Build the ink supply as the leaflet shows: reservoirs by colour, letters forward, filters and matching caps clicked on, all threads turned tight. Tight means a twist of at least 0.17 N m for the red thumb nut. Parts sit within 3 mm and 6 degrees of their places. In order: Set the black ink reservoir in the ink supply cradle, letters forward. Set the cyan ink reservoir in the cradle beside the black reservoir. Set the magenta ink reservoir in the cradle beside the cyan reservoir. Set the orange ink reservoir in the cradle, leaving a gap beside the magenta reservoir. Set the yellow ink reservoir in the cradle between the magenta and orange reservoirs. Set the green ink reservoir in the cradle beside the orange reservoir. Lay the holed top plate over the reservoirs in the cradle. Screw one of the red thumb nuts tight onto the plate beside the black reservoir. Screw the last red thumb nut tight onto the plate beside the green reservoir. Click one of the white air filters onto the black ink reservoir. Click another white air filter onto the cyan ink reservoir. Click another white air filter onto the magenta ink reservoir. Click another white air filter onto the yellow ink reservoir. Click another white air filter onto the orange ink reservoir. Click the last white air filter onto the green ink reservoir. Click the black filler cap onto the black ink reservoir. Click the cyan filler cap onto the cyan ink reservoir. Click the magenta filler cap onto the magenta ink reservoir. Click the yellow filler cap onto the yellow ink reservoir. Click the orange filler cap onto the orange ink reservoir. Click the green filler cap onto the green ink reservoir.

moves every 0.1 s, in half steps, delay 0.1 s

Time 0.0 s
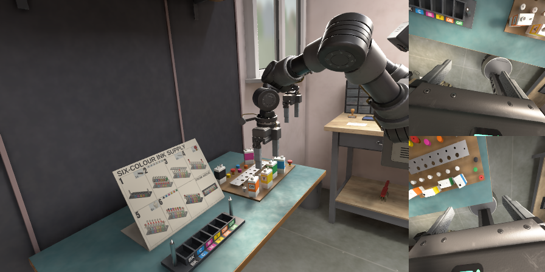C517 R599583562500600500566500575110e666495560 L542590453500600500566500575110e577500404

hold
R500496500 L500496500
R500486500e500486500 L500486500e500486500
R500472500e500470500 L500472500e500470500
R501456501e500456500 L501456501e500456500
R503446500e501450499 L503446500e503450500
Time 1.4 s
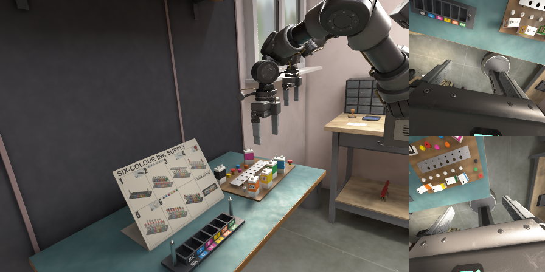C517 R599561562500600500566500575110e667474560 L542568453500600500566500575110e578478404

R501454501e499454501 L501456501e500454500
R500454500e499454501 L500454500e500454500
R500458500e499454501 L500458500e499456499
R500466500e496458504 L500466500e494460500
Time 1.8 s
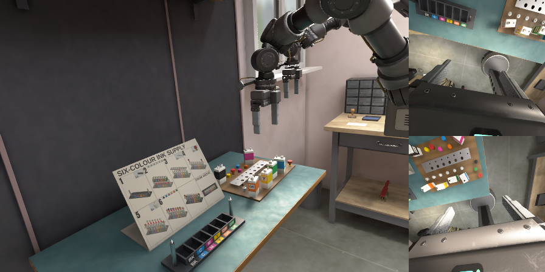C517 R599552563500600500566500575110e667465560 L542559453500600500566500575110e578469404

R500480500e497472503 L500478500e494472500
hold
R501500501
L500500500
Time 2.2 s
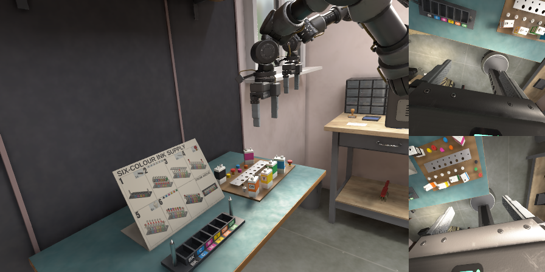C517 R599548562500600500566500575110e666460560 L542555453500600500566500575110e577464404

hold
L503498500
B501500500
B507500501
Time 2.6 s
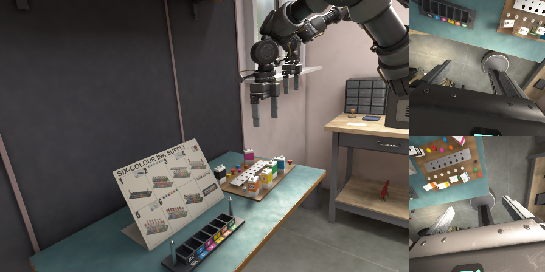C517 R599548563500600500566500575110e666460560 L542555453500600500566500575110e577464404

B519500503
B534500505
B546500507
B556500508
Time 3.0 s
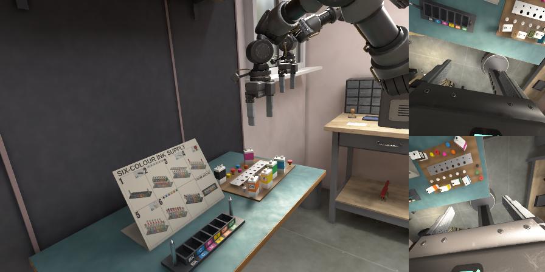C517 R593547567499600500565500576110e660459565 L537554457499600501565500576110e572464408

B562501509
B564501510
B562501509
B557500506
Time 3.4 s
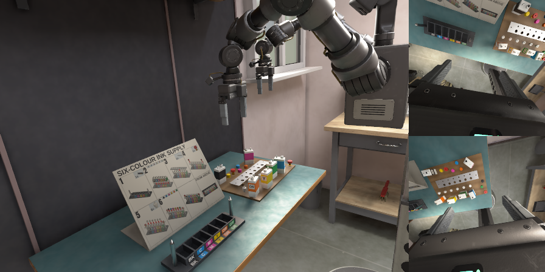C517 R569548582500600500563500578110e639460580 L516555470500600500563500578110e555464420

B548500506
B537500505
B524500504
hold
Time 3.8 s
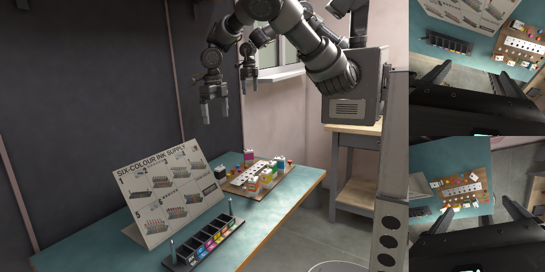C517 R552548593500600499562500578110e622460592 L501555480500600500562500579110e541464431

hold
hold
hold
hold
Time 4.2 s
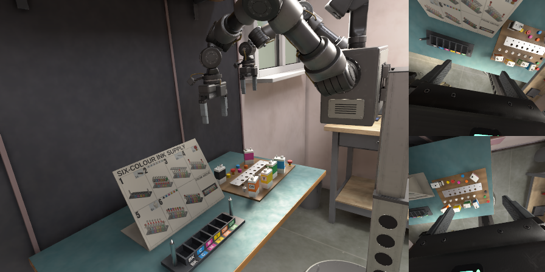C517 R553547592500600500562500579110e620460593 L502554479500600500562500579110e539464433

hold
hold
hold
hold
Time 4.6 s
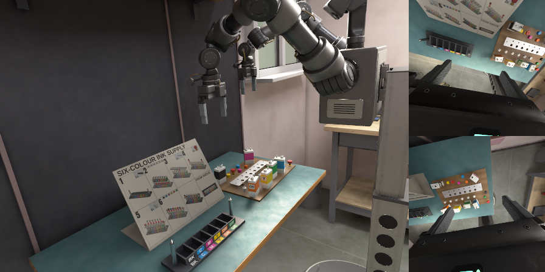C517 R552548593500600500562500579110e620460593 L501555480500600500562500579110e539464432

hold
hold
R517502514500504500500
R537502524500508500500
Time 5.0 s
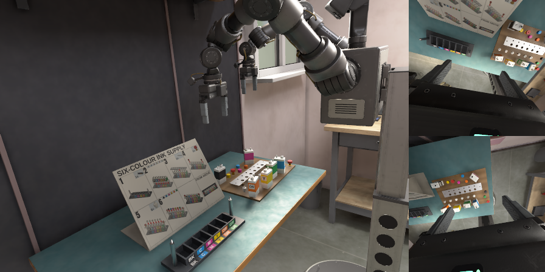C517 R553547592500600500562500579110e620460593 L502554479500600500562500579110e539464432

R563500535500512500500
R580498540500514500500
R588498544500516500500
R586498546500516500500
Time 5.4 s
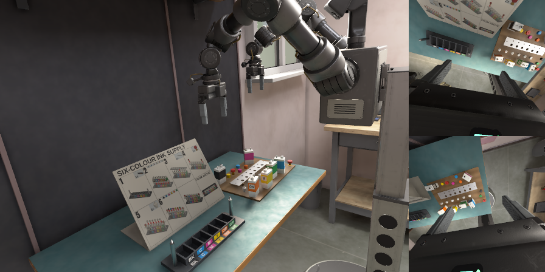C517 R565548599500600500568500573110e628456600 L501555480500600500562500579110e539464432

R583498546500518500500
R583500546500518500500e571488556
R583500546499516499500e571500567
R585500544500516497500e572512576
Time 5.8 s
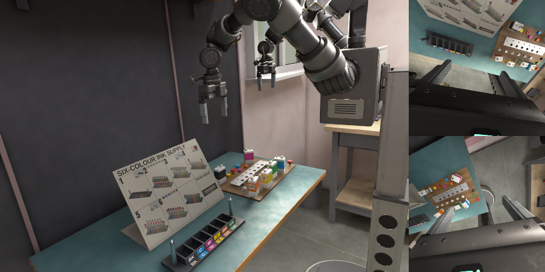C517 R581548607499600500576501565110e642452611 L501555479500600500562500579110e539464432

R586498546501516499500e573522580
R586500546501516499500e576528580
R585500547500516500500e578528571
R583500546499516499500e580530561
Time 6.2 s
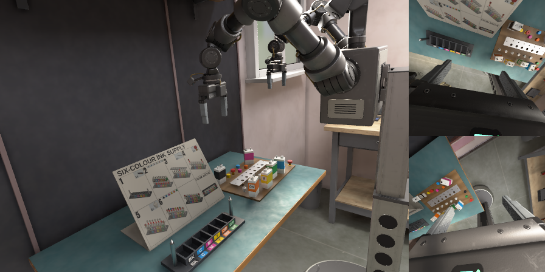C517 R598548616499600500583500556110e656455626 L501554480500600500562500579110e539464432

R580500543499516499500e578530554
R575500537501516499500e573526542
R560500532501512499500e558524532
R543500521501508499500e540524527
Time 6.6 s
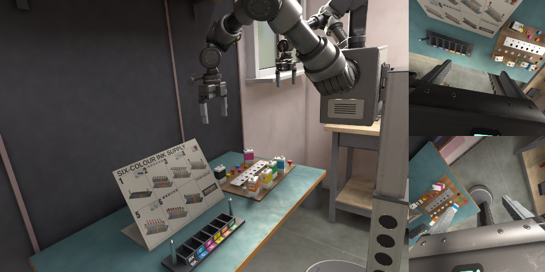C517 R611548623499600500588501548110e672461636 L501554480500600500562500579110e539464432

R522498512
R507500504
hold
hold
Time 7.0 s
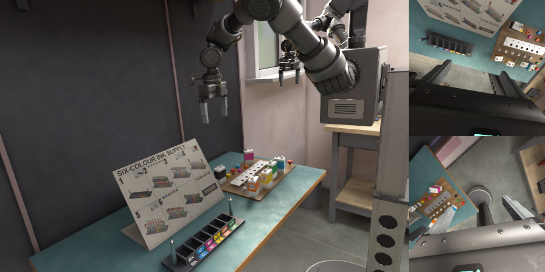C517 R617548626500600500589500545110e677464640 L501554480500600500562500579110e539464432

hold
hold
L501500496
L498500490503496500500
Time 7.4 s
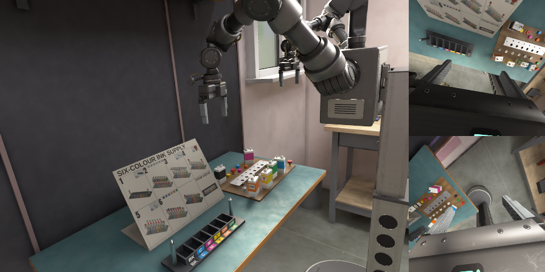C517 R617548626500600500589500545110e677464640 L501555480500600500562500579110e539464432

L498502482504494501500
L498504473506492500500
L499508466507490498500e512512461
L499510460510488498500e514516453
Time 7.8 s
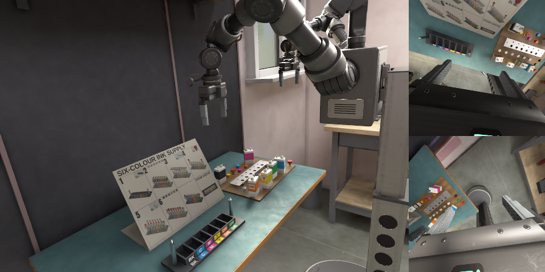C517 R617548626500600500589500545110e677464640 L501555476500600503559498581110e540466428

L502516458511486500500e517524444
L506522456513484498500e518534437
L509528456514484497500e518542434
L512536459515484495500e516552430
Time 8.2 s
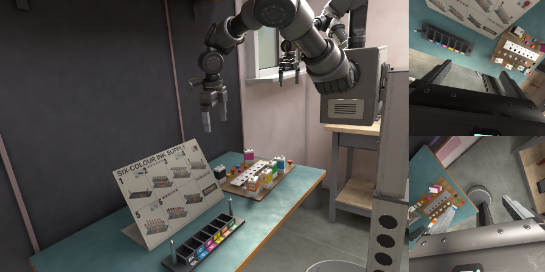C517 R617548626500600500589500545110e677464640 L501559468501599511550490586110e543470418

L515544464518484492500e515562429
L519552474520486491500e512572432
L524560487522488491500e511582436
L528568502524490489500e507592440
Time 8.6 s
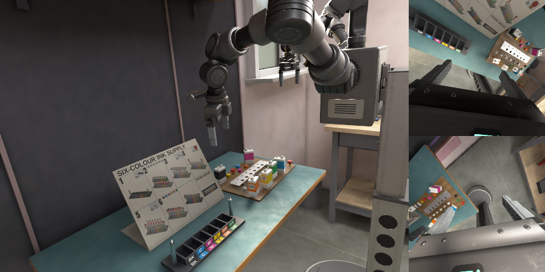C517 R617548626500600500589500545110e677464640 L504567461504597524541477588110e546482404

L535572519524492487500e500600450
L536574537525496485500e490608463
L543574557525502485500e485612472
L545570575526506486500e478612488
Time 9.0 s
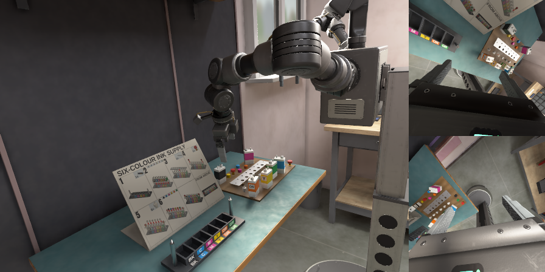C517 R617548626500600500589500545110e677464640 L511581466511591540534459585110e546501394

L549564593525512485500e465614505
L554556609525516485500e456612527
L560546620522520488500e449604540
L566536625521526489500e445592555
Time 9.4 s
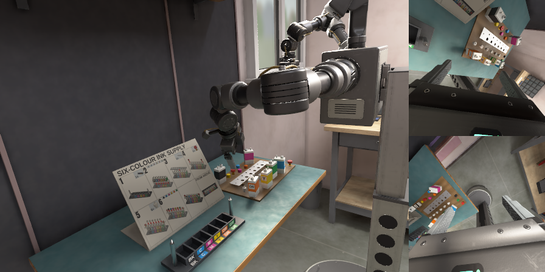C517 R617547626500600500589500545110e677464640 L521593484523582553536442573110e540522395

L569524628518530492500e436574574
L574514628515534495500e430562591
L577504622511536500500e432540598
L578498612509538503500e432526609
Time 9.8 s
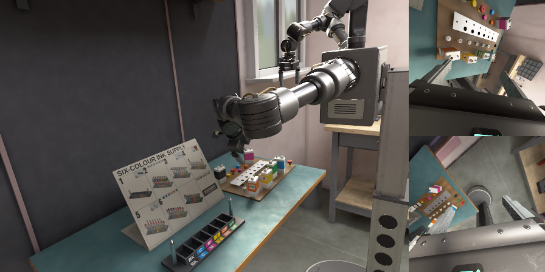C517 R617547626500600500589500545110e677464640 L535598508538574555546433558110e528538408

L578494601504540507500e434506617
L575492587503542511500e441488618
L569492570499540516500e447466620
L558494555496540519500e455454620
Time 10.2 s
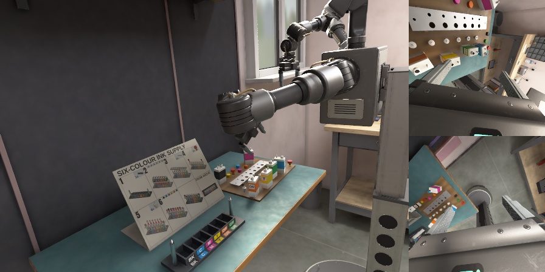C517 R617548626500600500589500545110e677464640 L548597525548574547561434543110e515541431

L551496540492538523500e465440616
L539498529491536524500e474430613
L527498518490532529500e483418605
L514498508488530530500e493412598
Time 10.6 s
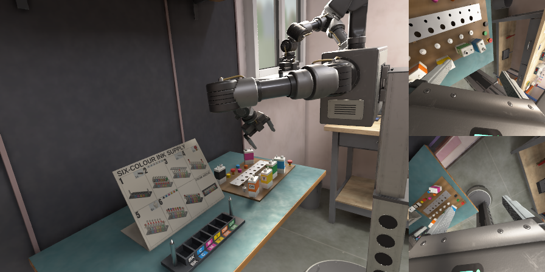C517 R617548626500600500589500545110e677464640 L559597535546584530581447525110e508530453

L503500500488526530500e503410588
L491500495487524532500e511410585
L483498489487520532500e516412573
L476496485487518529500e523418563
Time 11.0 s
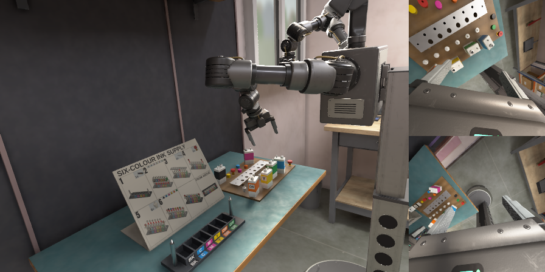C517 R617548626500600500589500545110e677464640 L559597535533593517592464515110e508513471

L471492484488514527500e527418553
L468490484488512527500e527428547
L468488484489510526500e527436542
L470490485491508521500e526446533
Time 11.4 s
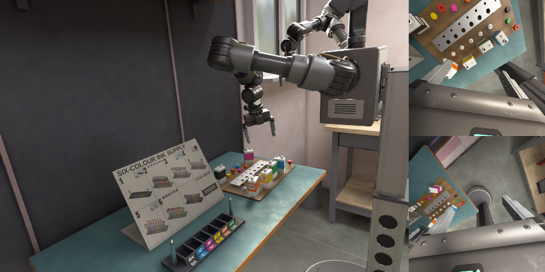C517 R617548626500600500589500545110e677464640 L553595532514599506599486506110e513497482

L473490488492506517500e525452526
L477492489495504514500e522464521
L481492491495504511500e515470514
L487494493497502509500e510482510
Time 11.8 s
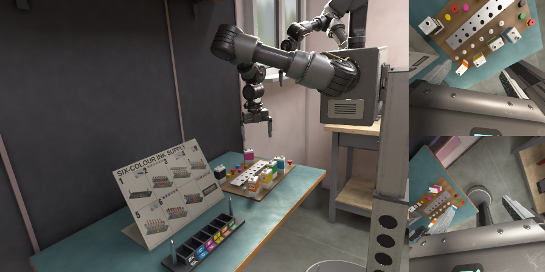C517 R617548626500600500589500545110e677464640 L548593530503600501600497503110e518488487

hold
hold
hold
L480510506500494500500e490522496
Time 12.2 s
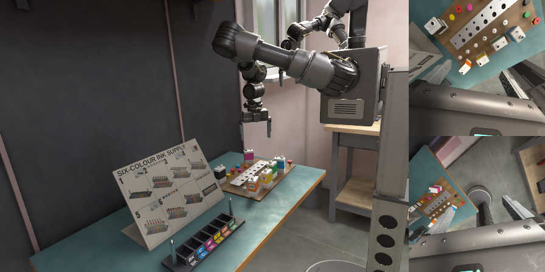C517 R617548626500600500589500545110e677464640 L547593529500600500600500502110e519486488

L459522511499486499485e478542488
L431540518499472499500e473558485
L410552522500458500470e473566485
L392562527500446500500e474572489
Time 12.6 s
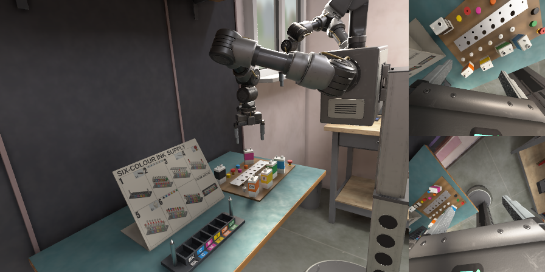C517 R617548626500600500589500545110e677464640 L538598532501600500599500514100e516492486

L388564529501440501475e476584494
L388566529500436503500e480582501
L395566527500438503500
L406564524500448503500
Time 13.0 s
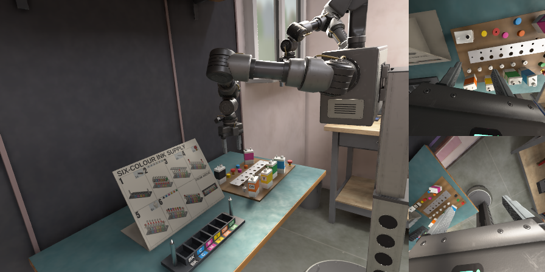C517 R617548626500600500589500545110e677464640 L517610537501600499586500552068e511507485

L423556521501460501500
L447546516501474501500
L468536511501484501500
L486522506
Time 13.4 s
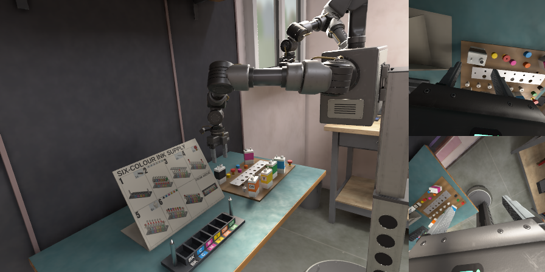C517 R617548626500600500589500545110e677464640 L503621541501600499570500571068e510518489

hold
hold
hold
hold
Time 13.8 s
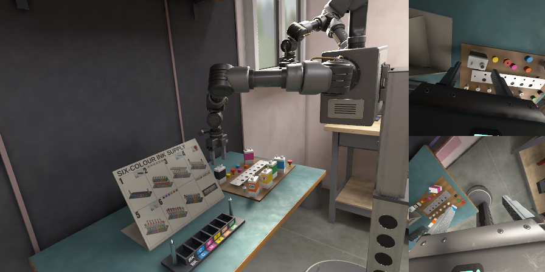C517 R617548626500600500589500545110e677464640 L502623541500600500569500572068e511520490

L500518500
L501536501500498500500
Re500500500 L501554501e500550506
L500558503
L500554500
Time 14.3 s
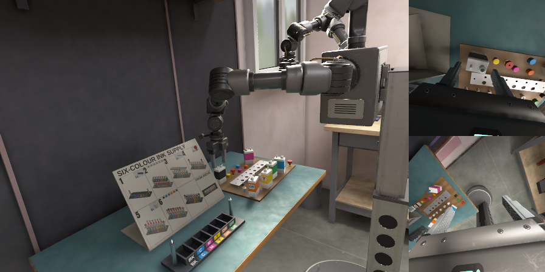C517 R617548626500600500589500545110e677464640 L502628542500600500569500573068e511525491

L500540500501500501496
L501522499
L501508499500500500475
hold
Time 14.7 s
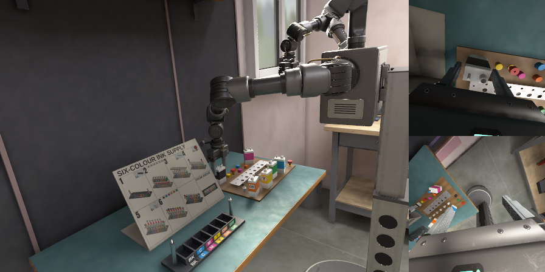C517 R617548626500600500589500545110e677464640 L502637542500600500569500573065e511532492

L500500500
hold
L500496500
L500478500
L501450499
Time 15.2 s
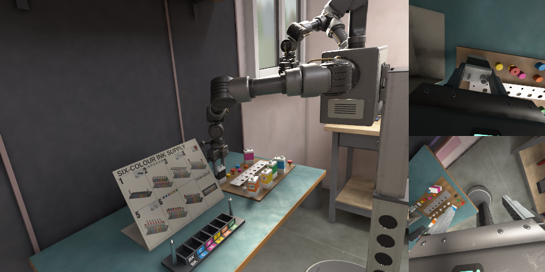C517 R617548626500600500589500545110e677464640 L502637542500600500569500573051e511532492

L505416491
L515394481e492422462
L531400458
L543422436
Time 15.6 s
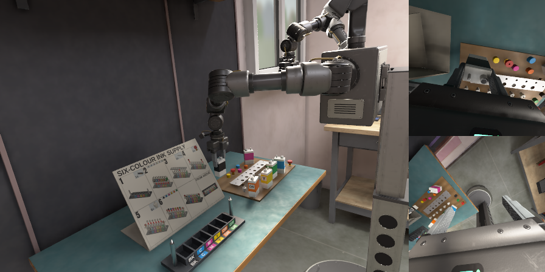C517 R617548626500600500589500545110e677464640 L503623540500600500569500573051e510523487

L543458408
L529482390
L509498377499504499500
L487500377500510500500e505496381
